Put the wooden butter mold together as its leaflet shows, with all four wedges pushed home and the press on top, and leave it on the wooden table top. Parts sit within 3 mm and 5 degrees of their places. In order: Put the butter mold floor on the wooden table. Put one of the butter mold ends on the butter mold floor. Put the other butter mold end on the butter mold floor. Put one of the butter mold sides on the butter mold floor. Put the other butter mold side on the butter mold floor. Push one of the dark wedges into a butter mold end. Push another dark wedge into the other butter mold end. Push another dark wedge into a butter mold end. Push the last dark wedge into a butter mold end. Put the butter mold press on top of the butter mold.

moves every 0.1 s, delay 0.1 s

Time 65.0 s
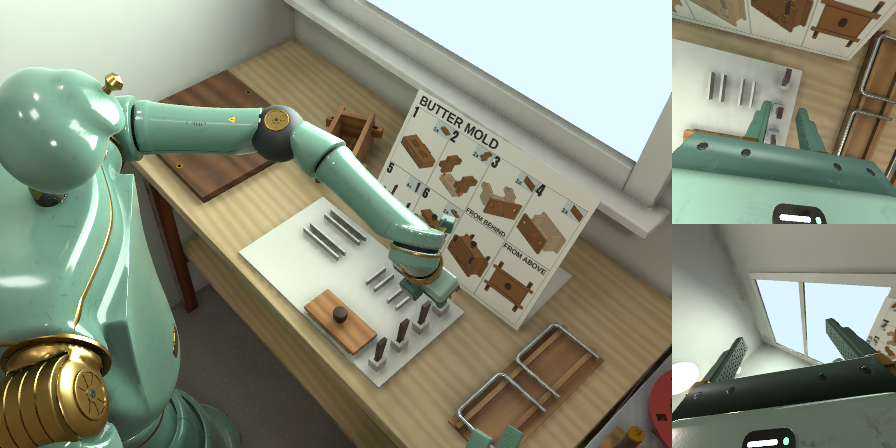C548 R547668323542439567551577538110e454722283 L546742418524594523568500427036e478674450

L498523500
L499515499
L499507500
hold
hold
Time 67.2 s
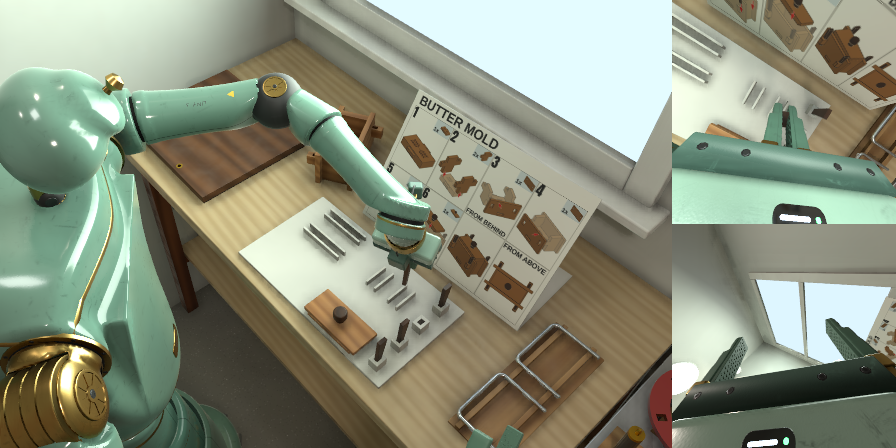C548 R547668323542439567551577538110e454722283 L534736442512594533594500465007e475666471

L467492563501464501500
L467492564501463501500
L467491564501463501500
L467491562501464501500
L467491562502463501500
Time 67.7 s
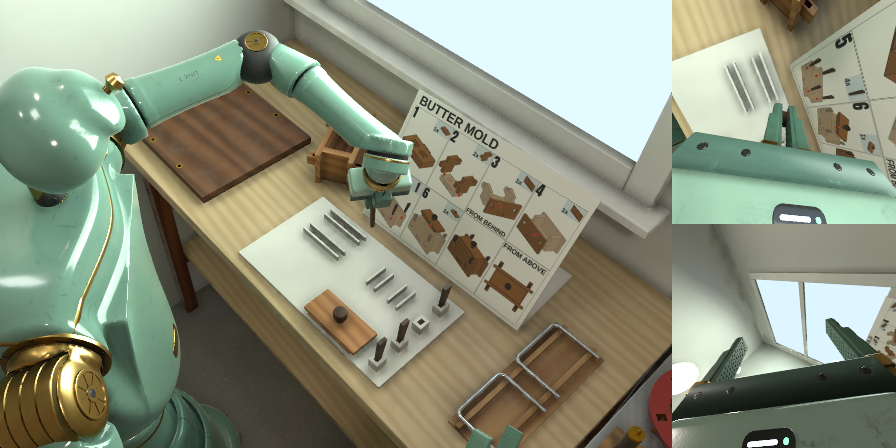C548 R547668323542439567551577538110e454722283 L517732475489593534595501530007e464662494

L467492561502463502500
L468492561501464501500
L469492560501464501500
L471492555501467501500
L475493547501471501500
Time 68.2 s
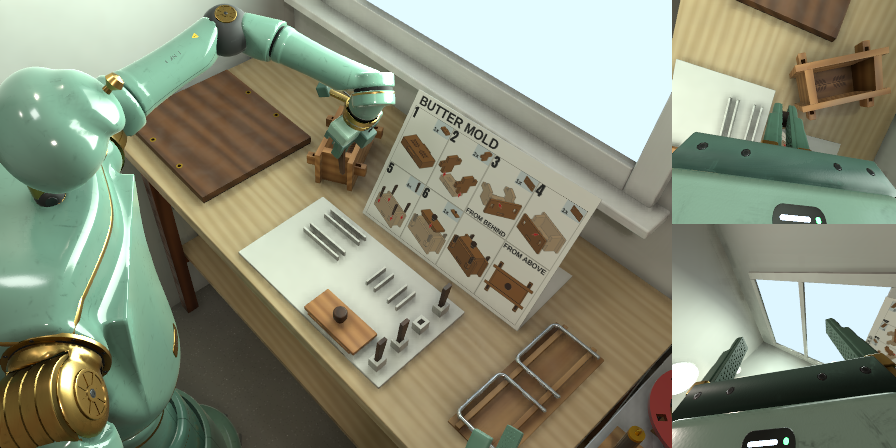C548 R547668323542439567551577538110e454722283 L500728506469593521558501582007e449661511

L480494538501476500500
L484496530501482500500
L489498520501489500500
L494500511501493501500
L498500504
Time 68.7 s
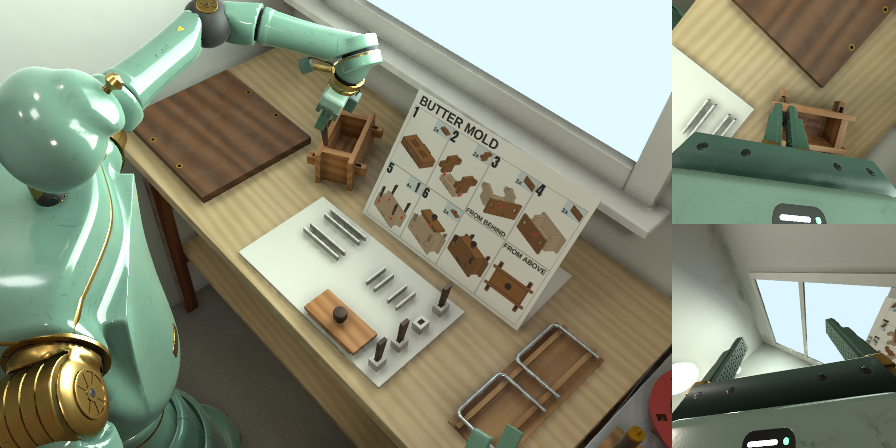C548 R547667323542439567551577538110e454722283 L493726520463592512531500595007e442662516

hold
hold
hold
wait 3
L493500503
L486501505
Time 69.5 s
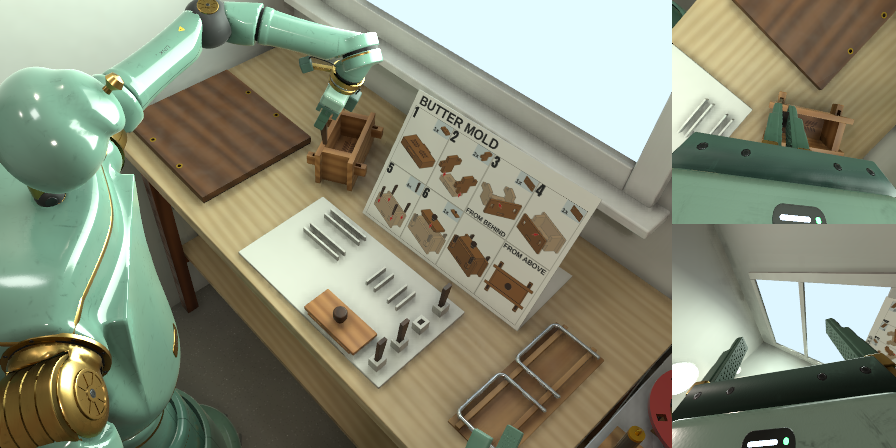C548 R547668323542439567551577538110e454722283 L491726521463592512530500595007e441662516

L485504505
L488509504
L493516502500500500500
L498520500
L500518500
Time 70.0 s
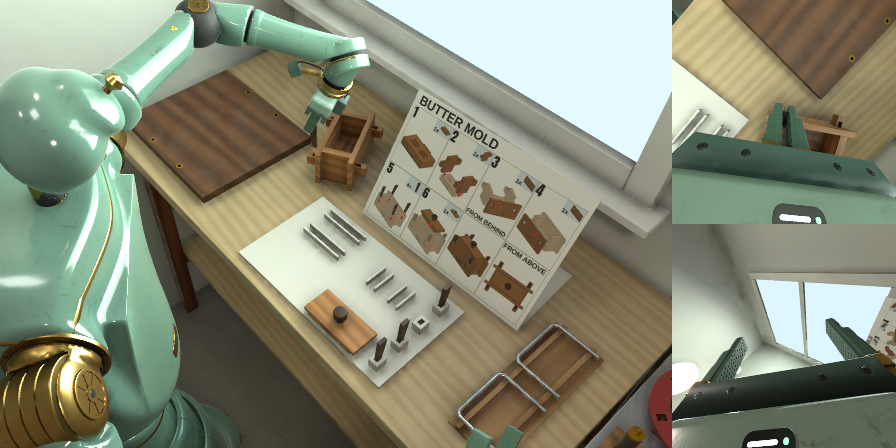C548 R547668323542439567551577538110e454722283 L487733523463592512531500595007e437665519

L500514500
L499509499
L500505500
L500502500
hold
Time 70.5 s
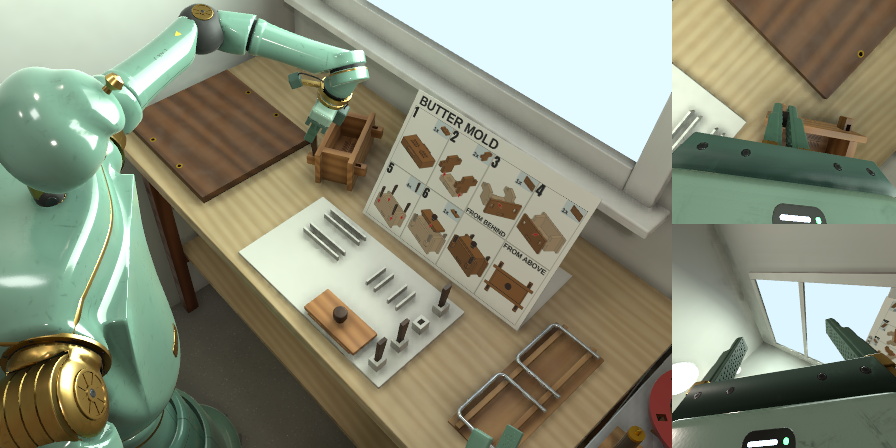C548 R547668323542439567551577538110e454722283 L487737523463592512530500595007e438668519

hold
hold
L500505500
L500510500
L501513499
L501514499500501499500
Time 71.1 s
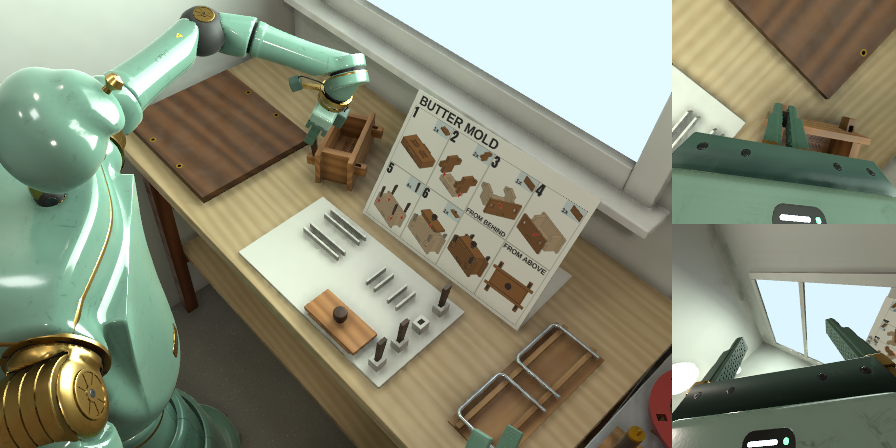C548 R547668323542439567551577538110e454722283 L487740523463592512530500595007e439669519

L501513499
L500511500
L500507500
L500504500
hold
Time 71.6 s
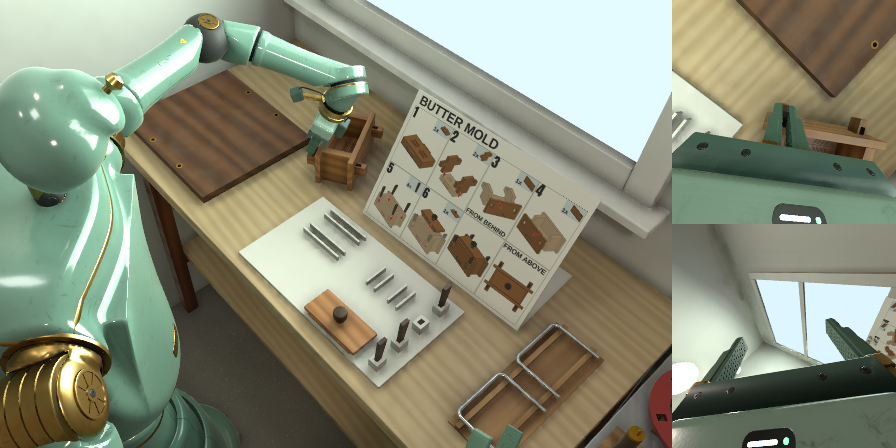C548 R547668323542439567551577538110e454722283 L488746522463592513531499595007e439672518

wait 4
L500502500
hold
hold
hold
L500501500
L500499500
L500498500
hold
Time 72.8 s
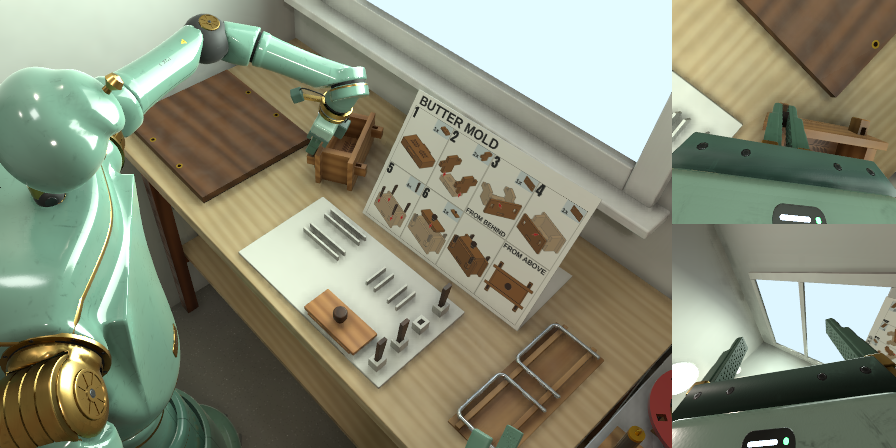C548 R547668323542439567551577538110e454722283 L488746522463592512531500595007e439672518

hold
L500498500
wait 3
L500499499
L500500499500500500529
hold
L499500500
hold
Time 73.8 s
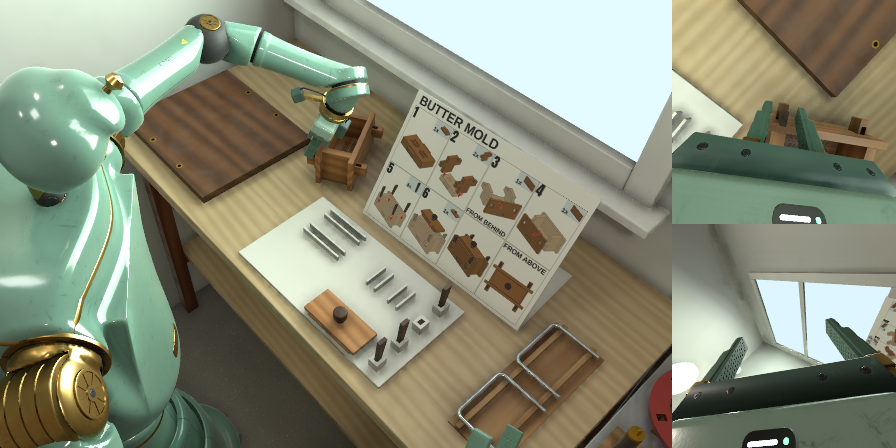C548 R547668323542439567551577538110e454722283 L488746522463592512531500595036e440672518

hold
hold
L500491500
L500482500
L501475498500501500500
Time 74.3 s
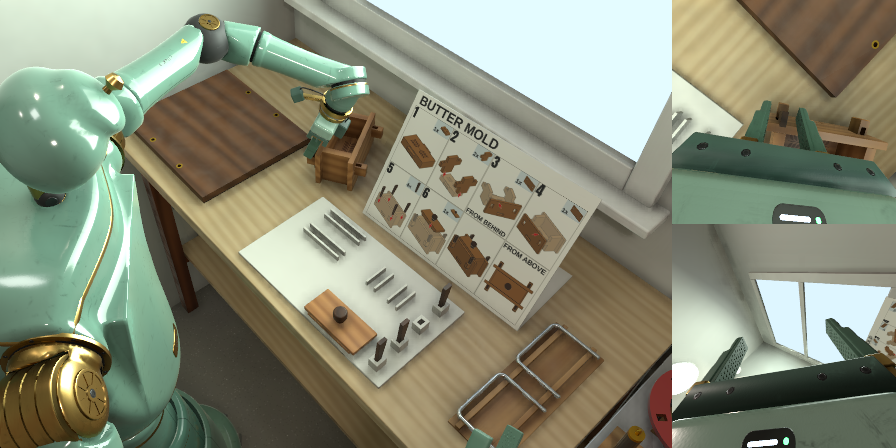C548 R547668323542439567551577538110e454722283 L488744522463592512531500595036e439670518

L503472494500504500500
L508477488500508500500e507483495
L513485482501512500500e511487492
L521492472502519501500
L527498463502524501500
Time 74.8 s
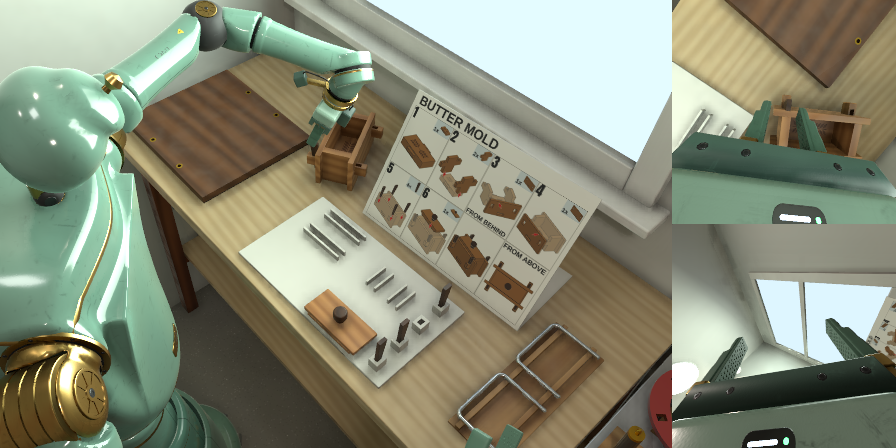C548 R547668323542439567551577538110e454722283 L492733516466592518544499590036e444664515

L533500456502529500500
L536501452502532500500
L538501450502533500500
L538501448502534500500
L538501448502534500500
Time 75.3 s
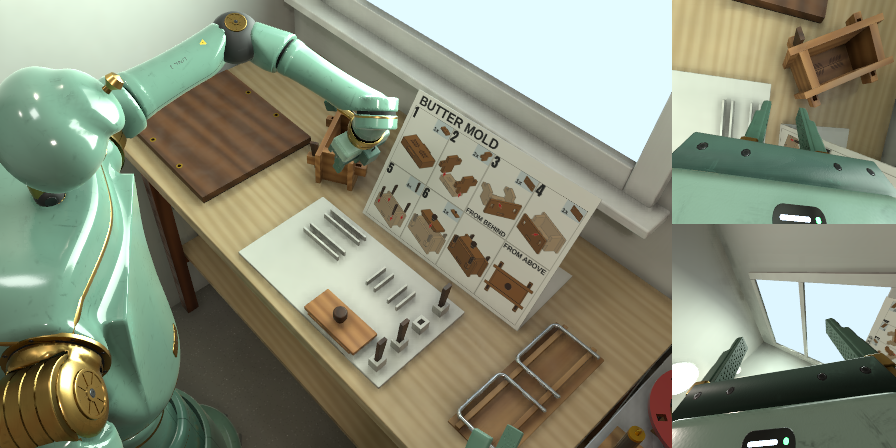C548 R547668323542439567551577538110e454722283 L513733489483590539589497546036e461662499

L539501448502534500500
L539501448502533500500
L539501448501533500500
L540500447501534500500
L540500447502534500500
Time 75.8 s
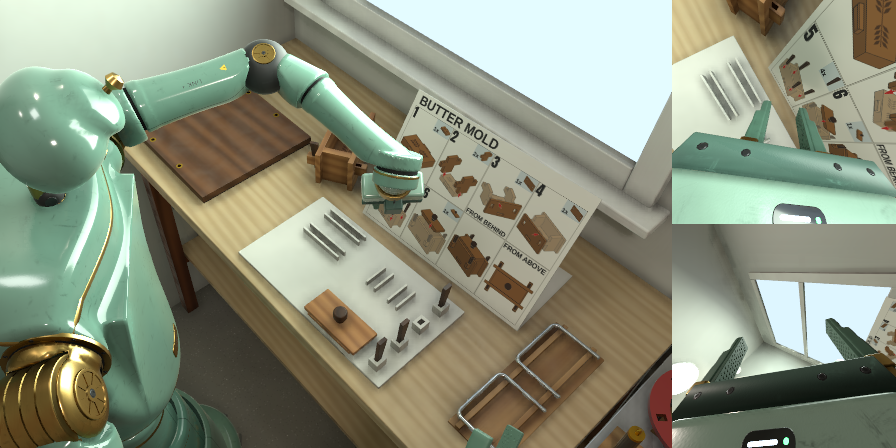C548 R547668323542439567551577538110e454722283 L532734464506589545600498492036e473664476

L538501447502533500500
L537501449502531499500
L532500455501528499500
L527500462501524499500
L521501471501518499500
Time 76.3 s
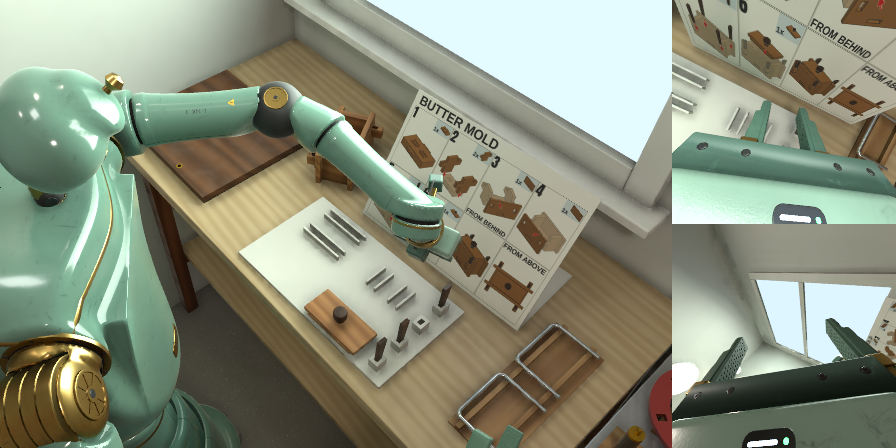C548 R547668323542439567551577538110e454722283 L551734437529588538580500440036e478669455

L516502479500513499500
L510504489500508499500
L505507495500504499500
L502505499
hold
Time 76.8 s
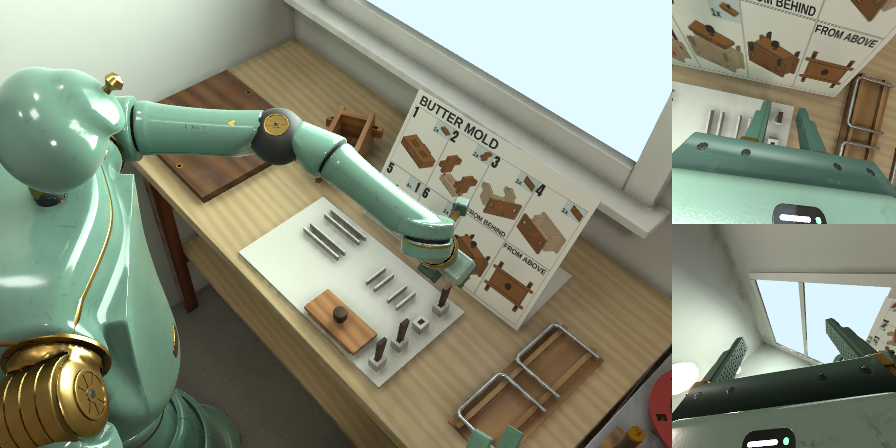C548 R547668323542439567551577538110e454722283 L557737429536587533568501426036e478673448

hold
hold
hold
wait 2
L498508500
L497517500
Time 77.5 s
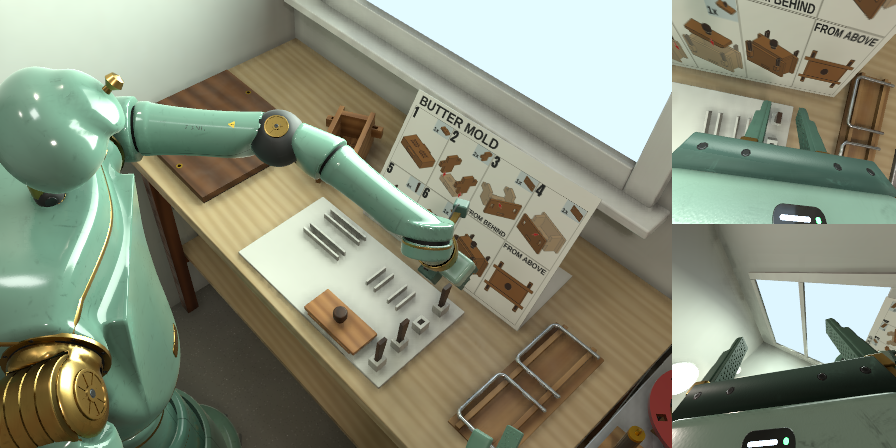C548 R547668323542439567551577538110e454722283 L557738429536587533568500427036e478673448

L498524500
L499526499500500500486
L498522499
L498515499
L499507501
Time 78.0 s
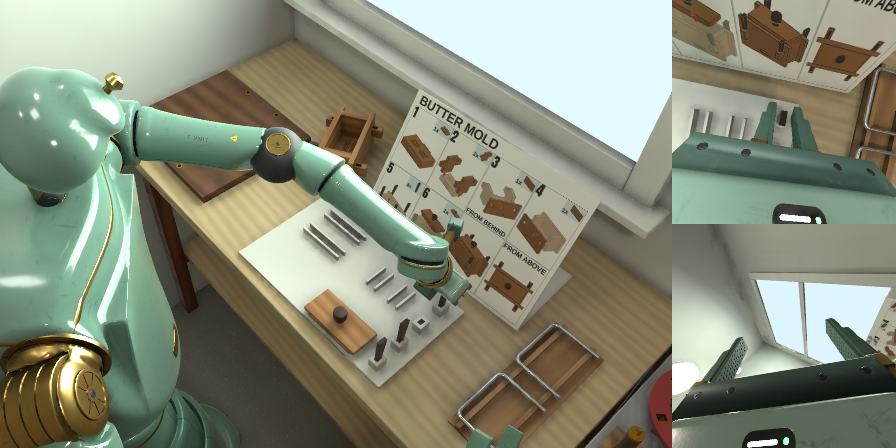C548 R547668323542439567551577538110e454722283 L556750429535587534568500427022e477681446

hold
L500499500
hold
L500499500500500500478
hold
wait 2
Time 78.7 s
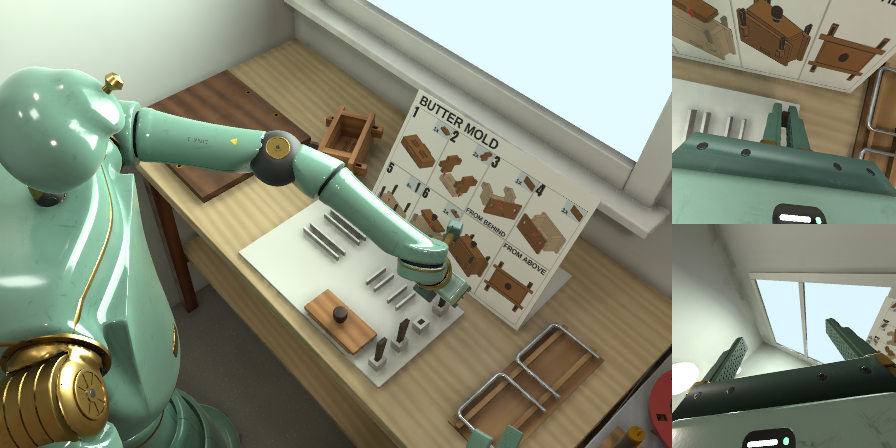C548 R547668323542439567551577538110e454722283 L557751429536587534568500427007e477681446

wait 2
L499490500
L499480500
L498475503
L495475506500501500500
L490480514500504500500
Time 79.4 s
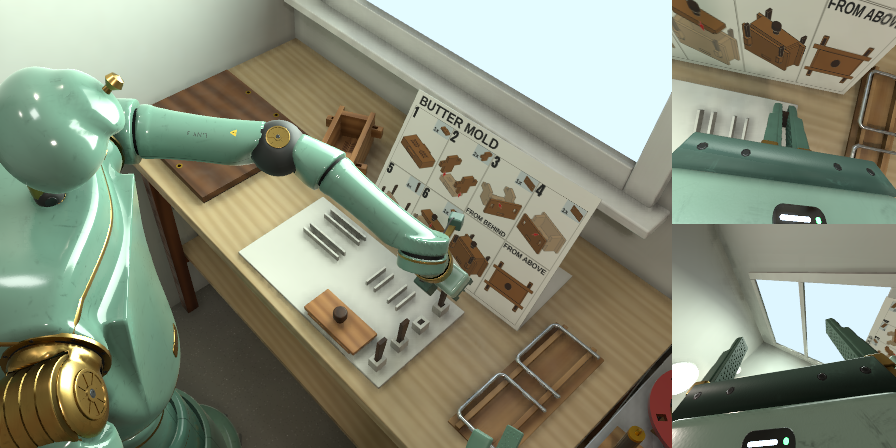C548 R547668323542439567551577538110e454722283 L556743430536587534568500427007e478674451

L484487523500507500500
L476490535500510500500
L469489545500512501500
L464488552500514501500
L462489554499515500500
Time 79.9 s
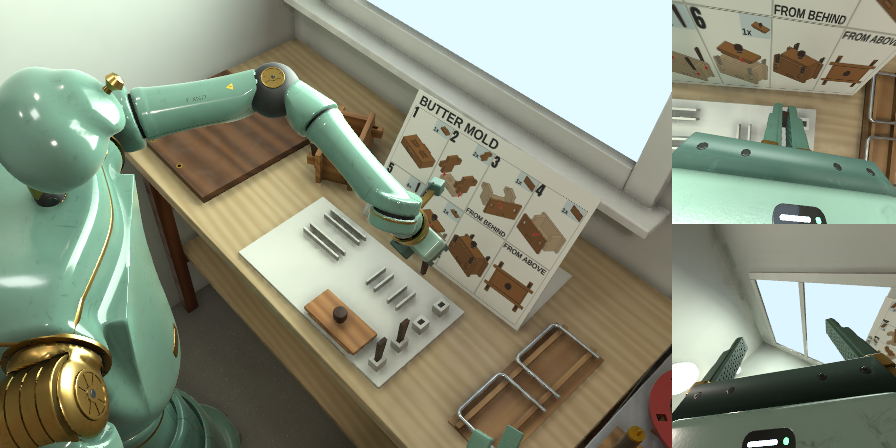C548 R547668323542439567551577538110e454722283 L545735446542586527554500416007e471663483

L462489555499515500500
L463488556500515500500
L467487557501516500500e446493553
L472487559500516500500e442497547
L479488561500516500500e444502538
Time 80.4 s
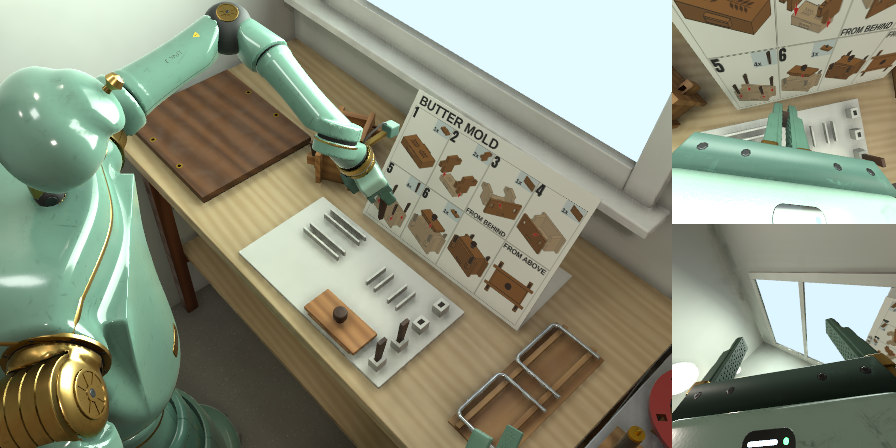C548 R547668323542439567551577538110e454722283 L526728476549586514528500404007e443659515

L486488564500516500500
L494487565500516499500
L499487567501516499500
L501487567501515499500
L502487566501515499500
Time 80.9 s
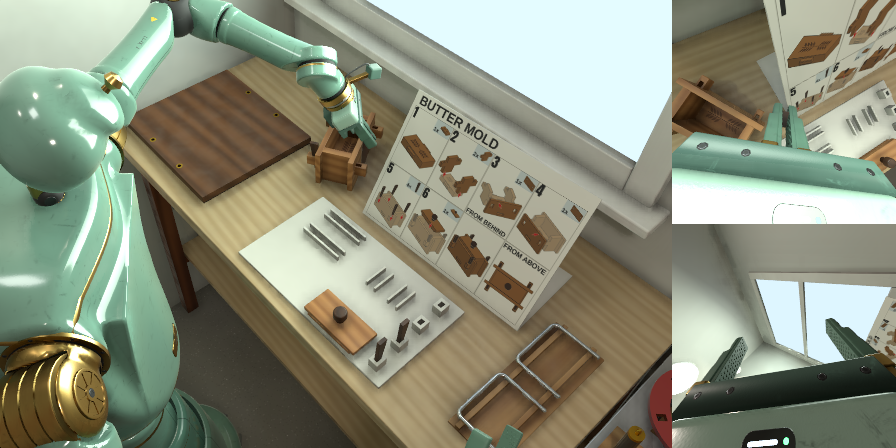C548 R547668323542439567551577538110e454722283 L521722511551586499499500400007e422662525

L502488562501515499500
L501490556501514499500
L501495546501511499500
L501501537501509499500
L501511527501506500500
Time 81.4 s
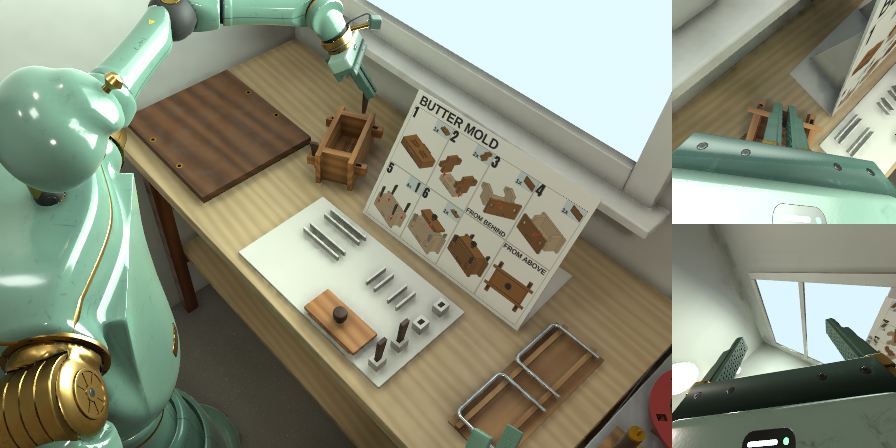C548 R547668323542439567551577538110e454722283 L522718540551585486475499403007e426665524

L500518518501504500500
L500519509
L500514503
L499508501
hold
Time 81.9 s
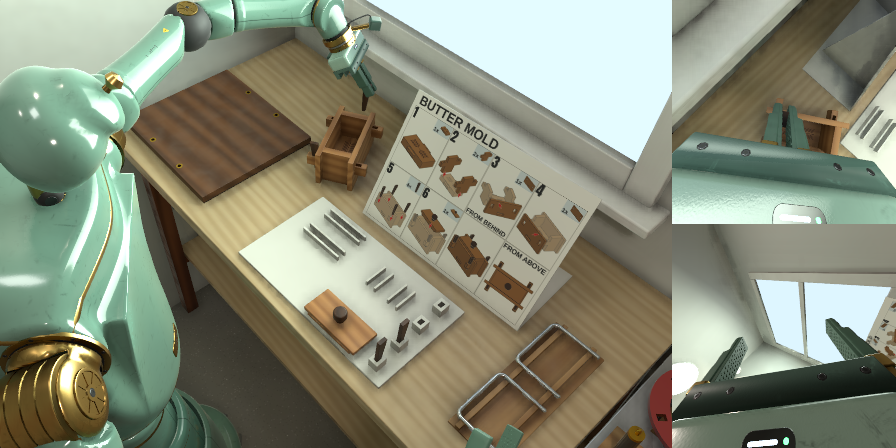C548 R547668323542439567551577538110e454722283 L522726547550585484470500405007e430669523

hold
hold
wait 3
L507499498500501500500
L515500496
L518504495
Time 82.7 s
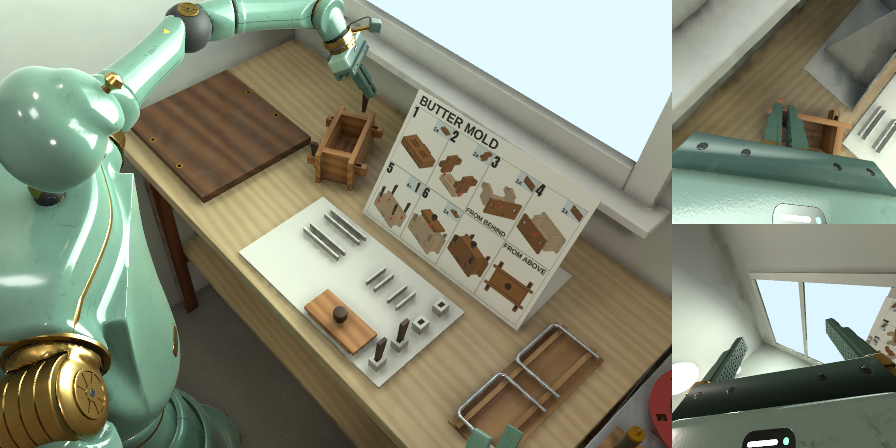C548 R547667323542439567551577538110e454722283 L524726546550585484469500405007e434669521

L515508496
L508514498500500500500
L503519500
L500520500
L500516500
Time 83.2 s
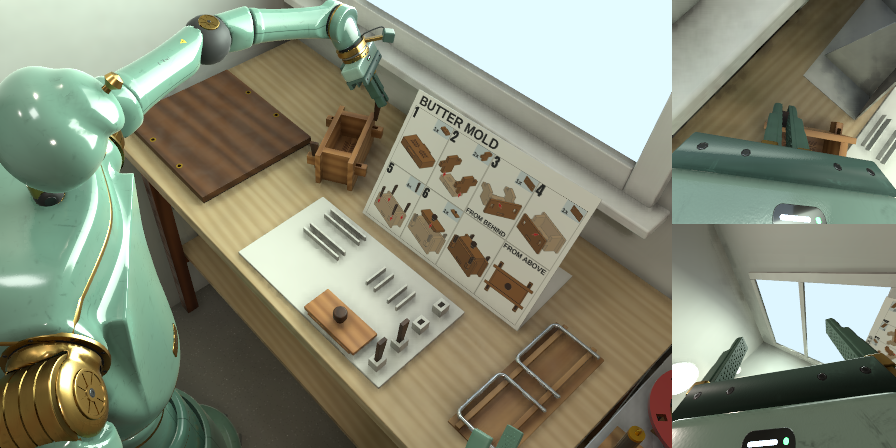C548 R547668323542439567551577538110e454722283 L529733545550585483469500405007e440674517

L499510500
L499505500
L499502500
hold
hold
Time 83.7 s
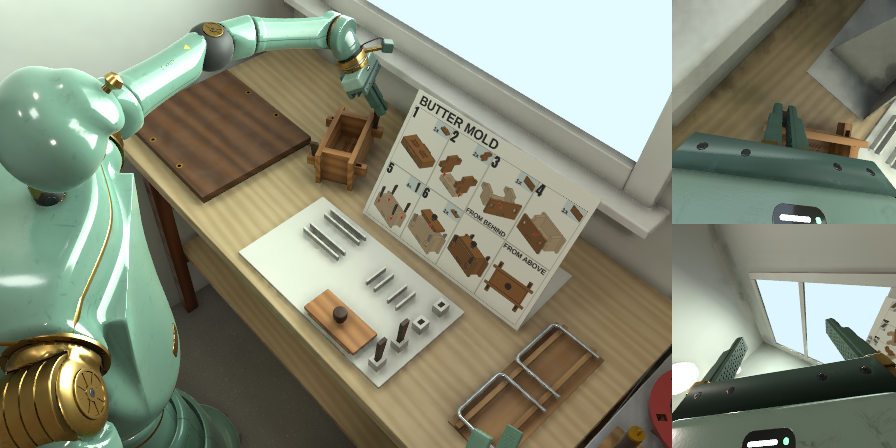C548 R547668323542439567551577538110e454722283 L529737545550585484469500405007e441676517

L499505500
L499511500
L499513500
L498514501
L498512501
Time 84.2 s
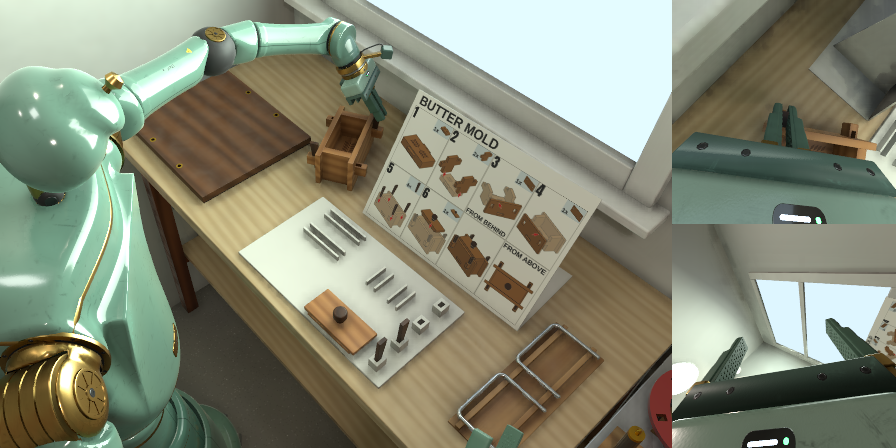C548 R547668323542439567551577538110e454722283 L529743545550585483469500405007e442679516

L499511500
L499507500
L499504500
L499502500
hold
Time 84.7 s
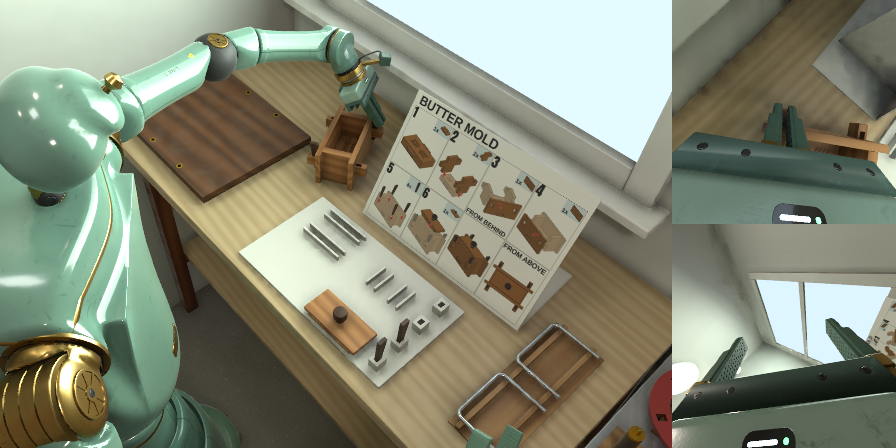C548 R547668323542439567551577538110e454722283 L528746545550585484469500405007e442681516

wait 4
L499503500
hold
hold
L500501500
L500500500
L499499500
L499498500
hold
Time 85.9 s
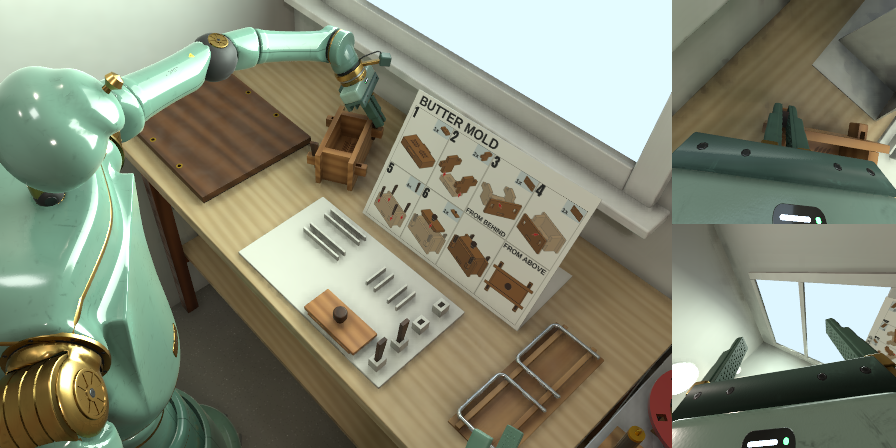C548 R547668323542439567551577538110e454722283 L528746545550585484469500405007e442681516

hold
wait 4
L500500500500500501529
hold
L499501499
hold
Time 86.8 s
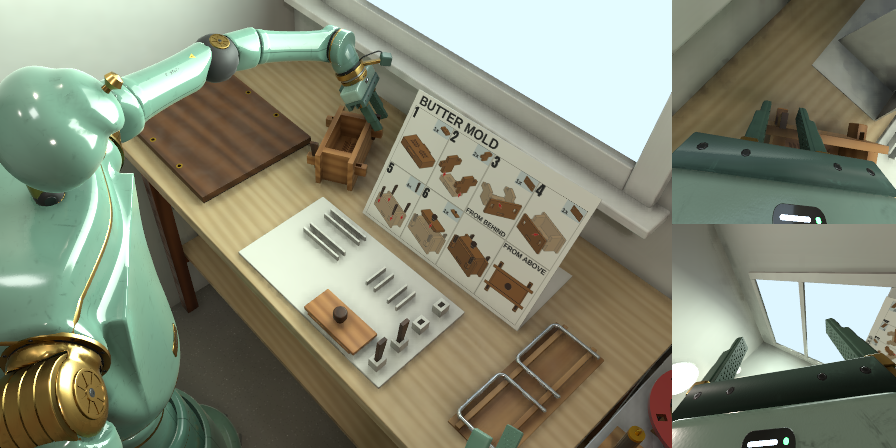C548 R547668323542439567551577538110e454722283 L529746545549585483469499405036e443681515

hold
hold
hold
L499490500
L499479500
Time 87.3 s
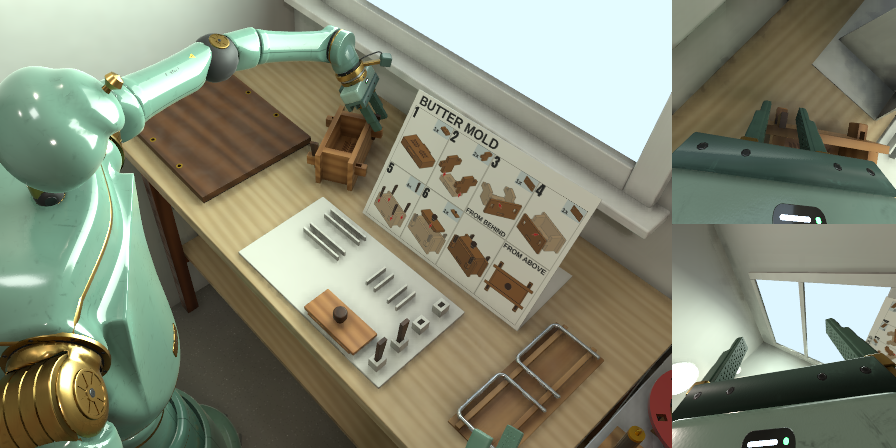C548 R547668323542439567551577538110e454722283 L528743545549585484469500405036e442680516

L498472496500499500500e489479509
L497471491500498500500
L495478481500496501500
L493487471499494501500
L489494457499491502500
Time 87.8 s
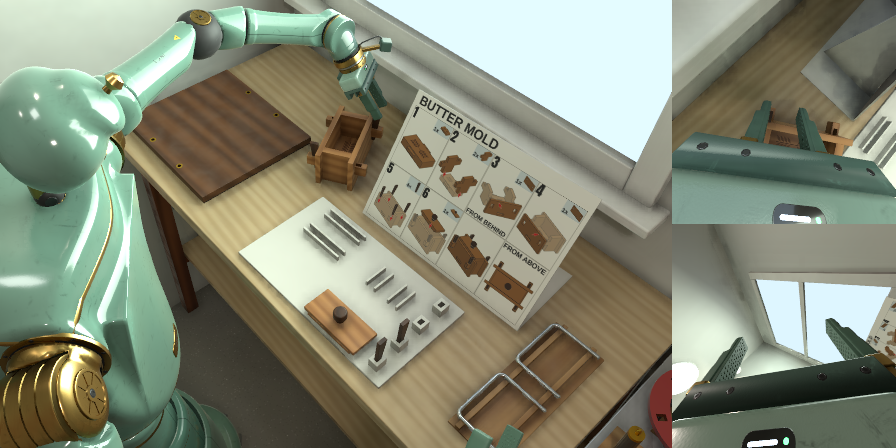C548 R547668323542439567551577538110e454722283 L527733538550586487475500403036e433670522

L486498445499489503500
L484500436499487503500
L484501433498486503500
L483501431498486504500
L484501432499486504500
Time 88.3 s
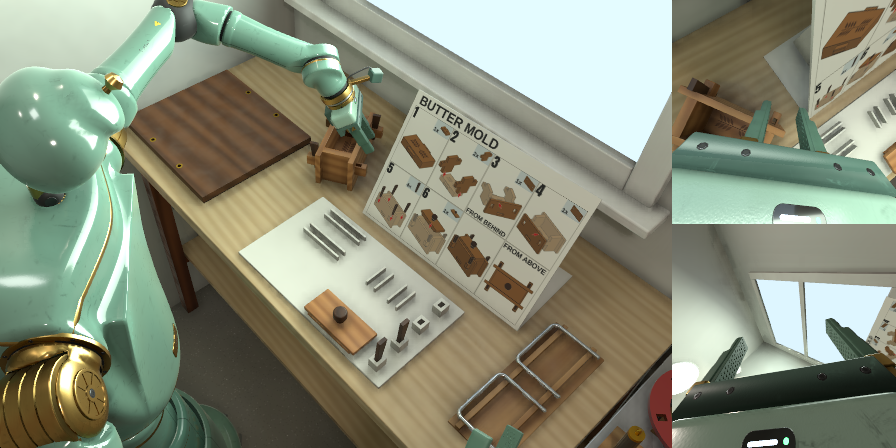C548 R547667323542439567551577538110e454722283 L519733505547588497499498400036e426663524

L486501432499485504500
L490501433498485504500
L496501433498485504500
L503502433499485504500
L511502433499485504500
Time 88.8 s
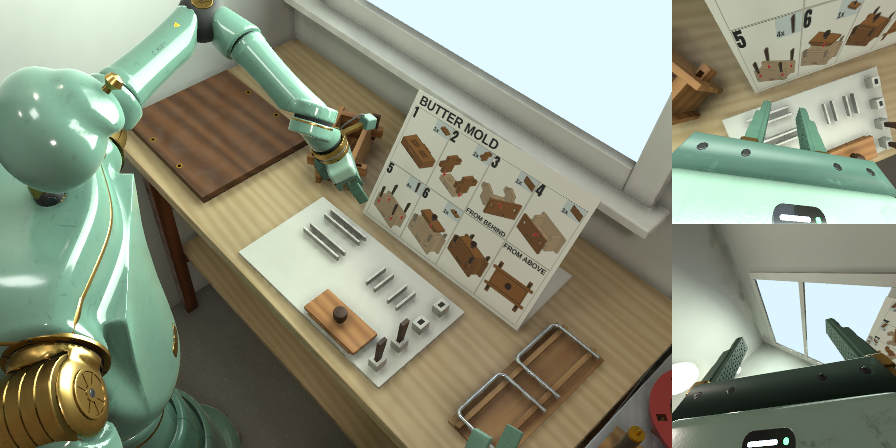C548 R547667323542439567551577538110e454722283 L516733469541591508526497404036e446659513

L516501434499485503500
L519500435499485503500
L521500437500486503500e543500438
L521500437500486503500e537502433
L520501438499486503500e529505433
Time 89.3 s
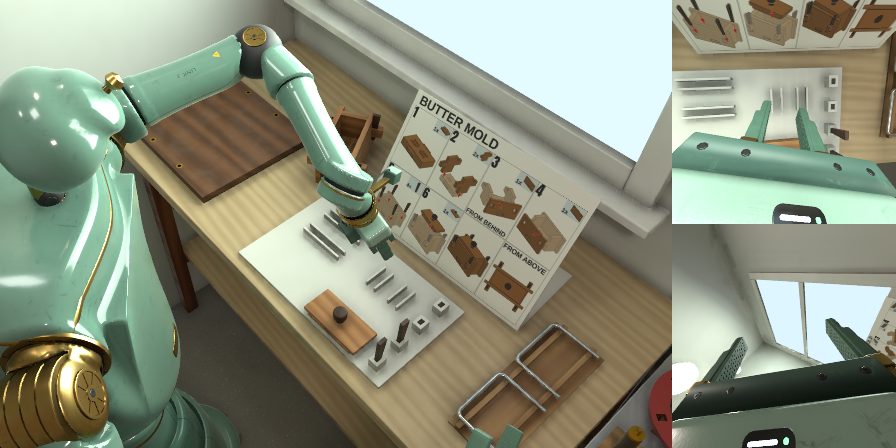C548 R547668323542439567551577538110e454722283 L528734431530594518554499416036e471659481

L518500444499488502500e520508439
L516500452499490501500
L513500463499492501500
L510501473499494501500
L506504484500497500500
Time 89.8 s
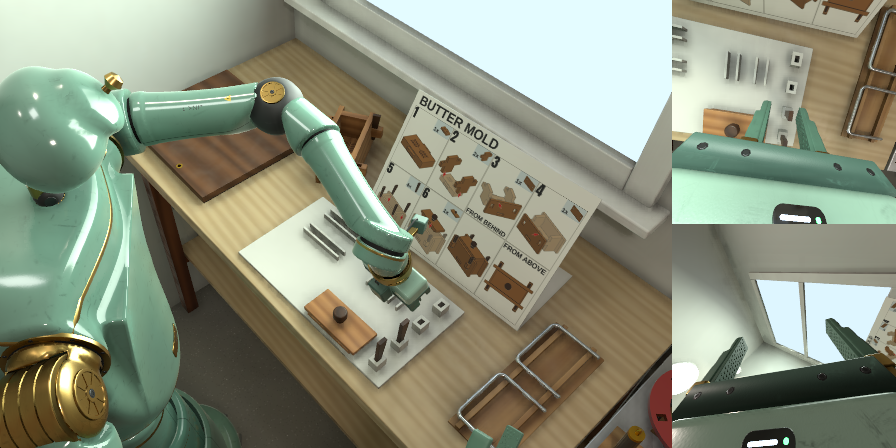C548 R547668323542439567551577538110e454722283 L534735411524595521567500426036e478664454

L503507493500499500500
L501506498
L501502500500500499500
hold
hold
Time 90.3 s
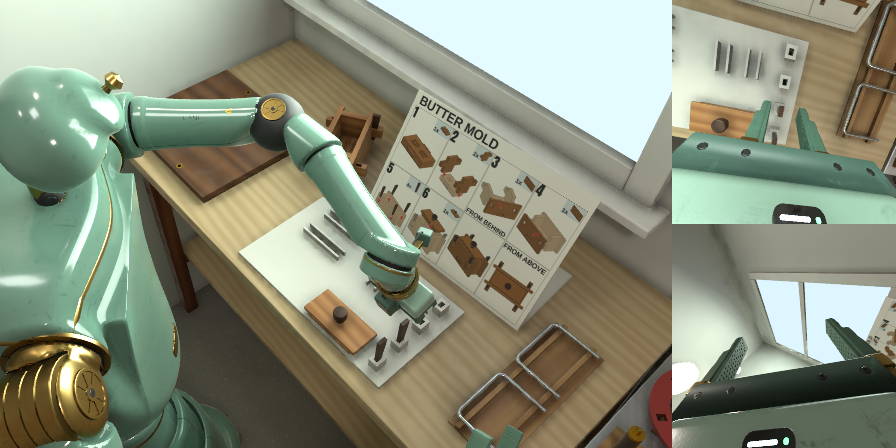C548 R547668323542439567551577538110e454722283 L535737408524595522568500426036e478666450

hold
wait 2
L499508500
L498517500500499500500
L498525500
L499528500500500500486
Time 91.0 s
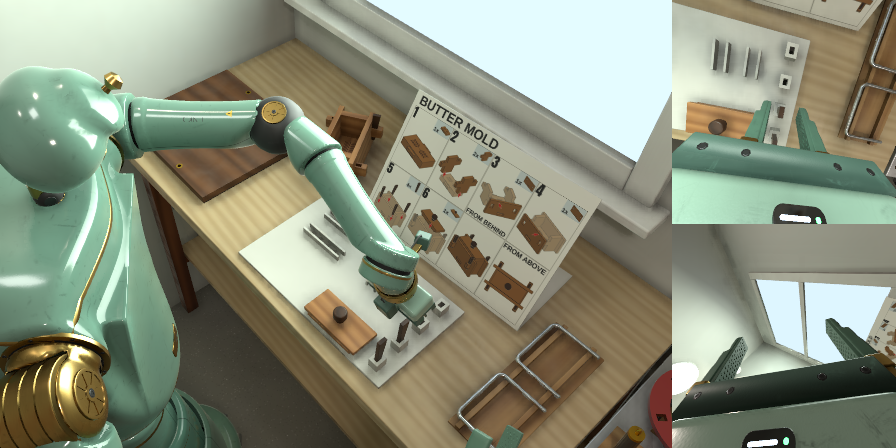C548 R547668323542439567551577538110e454722283 L535743409524595522568500427036e478670450

L499523500
L499515499
L499507500
hold
hold
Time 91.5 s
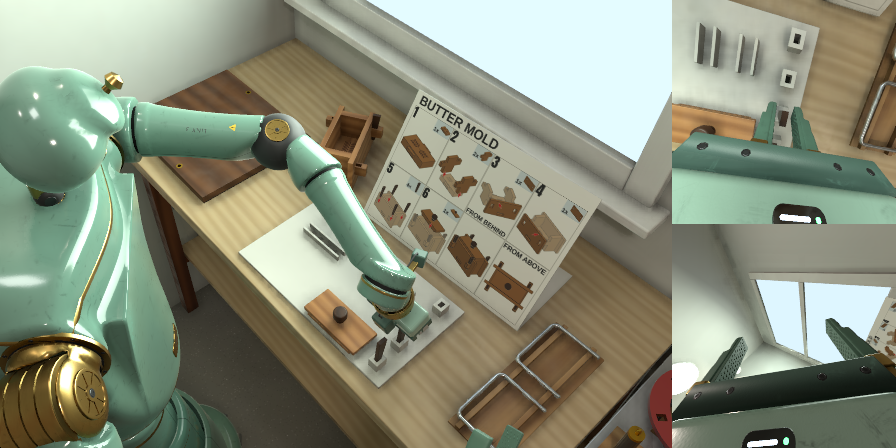C548 R547668323542439567551577538110e454722283 L535751408524595522568500427022e478675449

L500499500
L500499500500500500478
hold
hold
hold
hold
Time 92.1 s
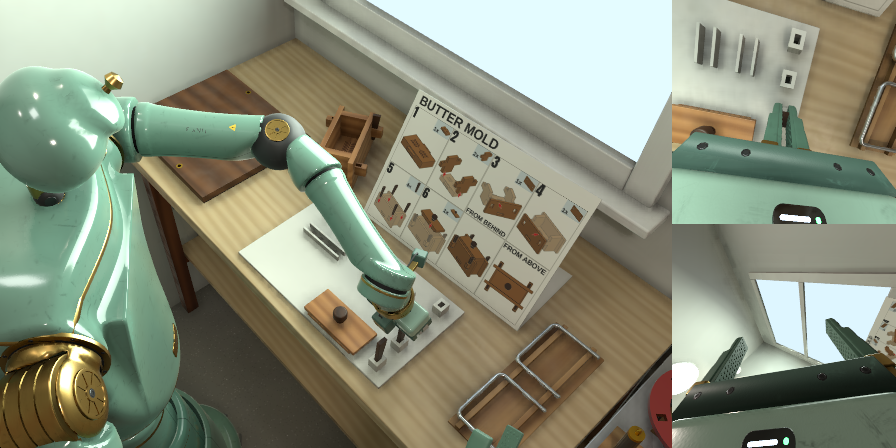C548 R547668323542439567551577538110e454722283 L535751409524595522568500427007e478675449

hold
L500490500
L499481500
L499475503
L498476506500501500500
L496481515500504500500
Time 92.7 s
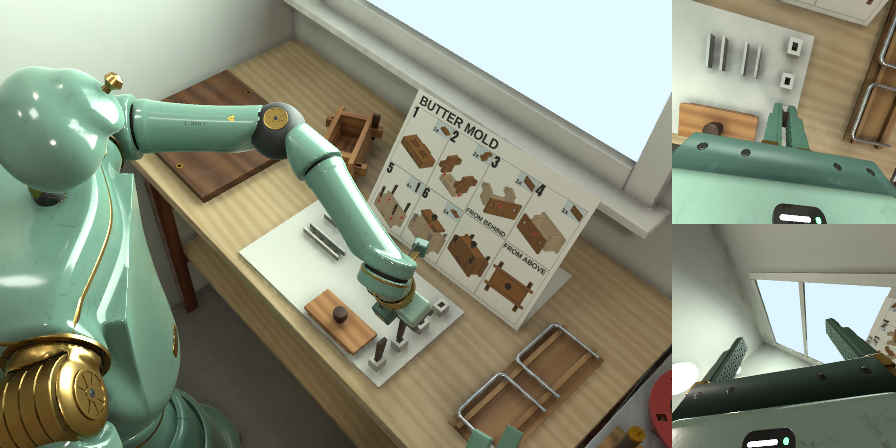C548 R547668323542439567551577538110e454722283 L535742410524595522568500426007e478669452

L494488526501507500500
L491491540500511500500
L488492551500514500500
L486492559500517500500
L485492563500518500500
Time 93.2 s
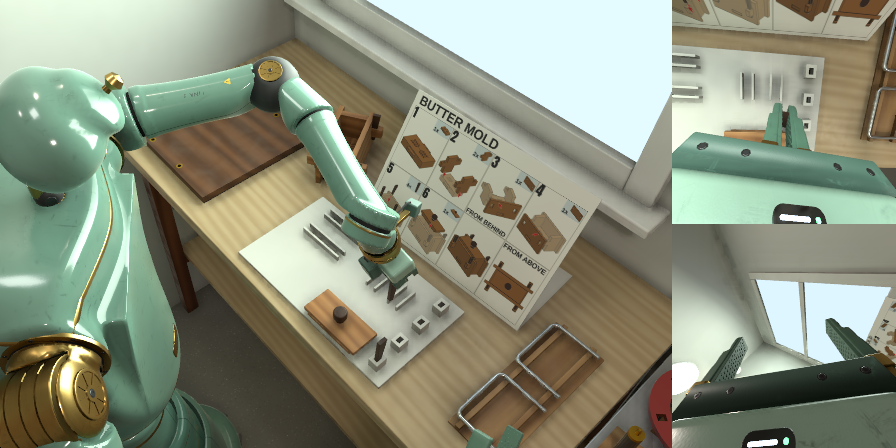C548 R547668323542439567551577538110e454722283 L529736435530594515547499412007e473661478

L485492565500518500500
L484492565500518500500
L485491564501518500500
L485491564501518499500
L485491565500518499500
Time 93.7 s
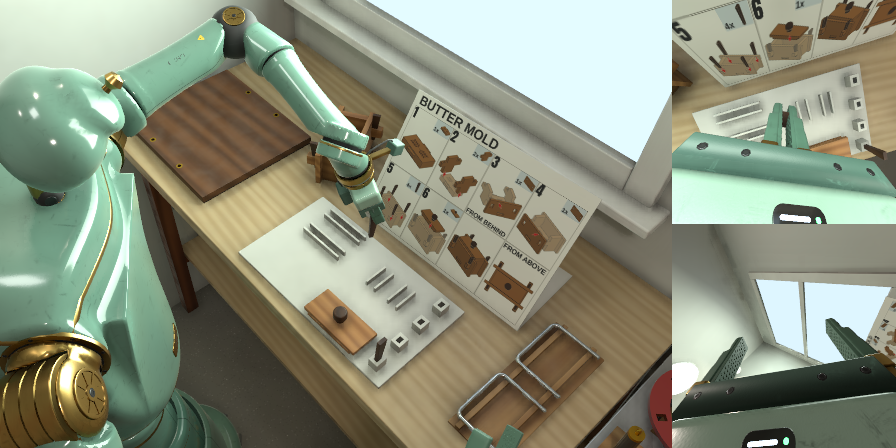C548 R547668323542439567551577538110e454722283 L522732466534594506518500402007e451659509

L485491565500518500500
L485491564501518500500
L486492562501518499500e457503523
L487492557500517499500
L488492551500515499500
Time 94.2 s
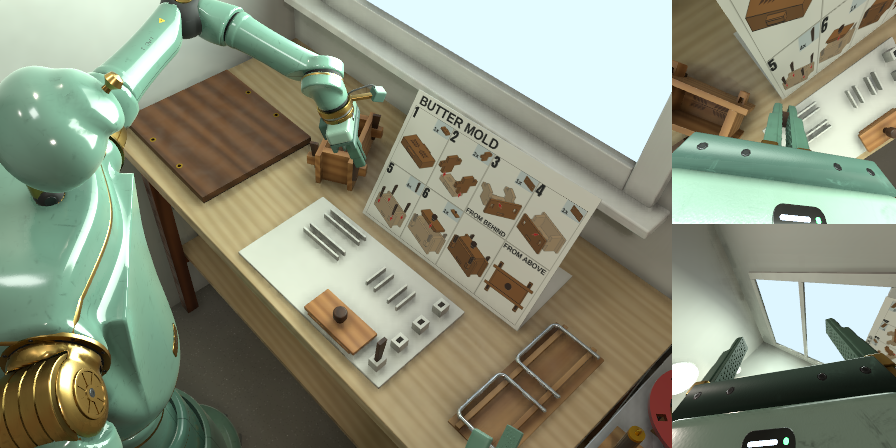C548 R547668323542439567551577538110e454722283 L513727502536593493482499402007e427661524

L490495541501512500500
L493496531501509500500
L496498520501506500500
L497499511
L499500505501501500500
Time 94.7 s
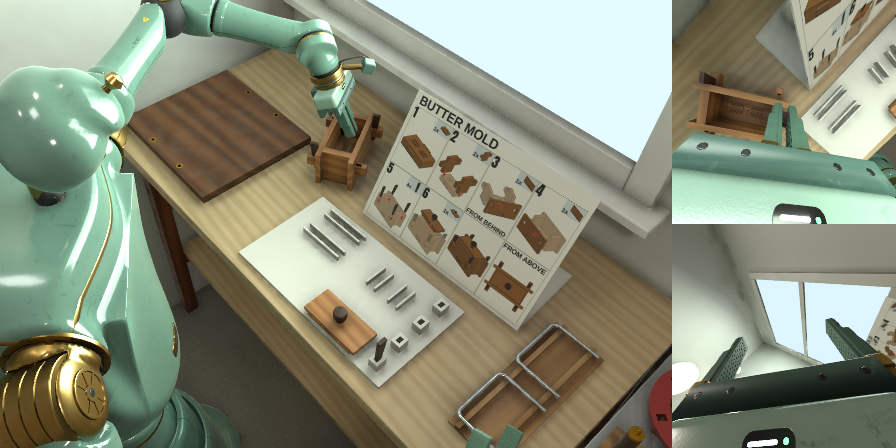C548 R547668323542439567551577538110e454722283 L510726515535593490471500404007e420663526

hold
hold
hold
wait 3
L507500498
L515500496499500500500
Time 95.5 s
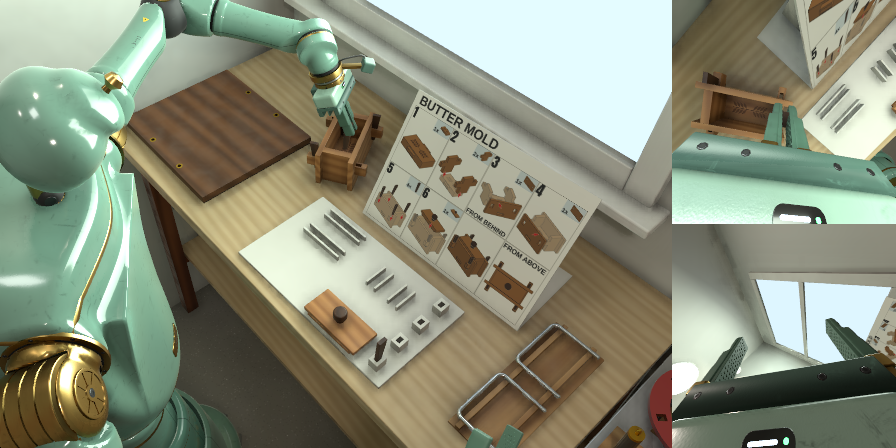C548 R547668323542439567551577538110e454722283 L511726515535593490470501405007e421663526

L518503495
L516507496
L510514498500500499500
L504519499
L500520500
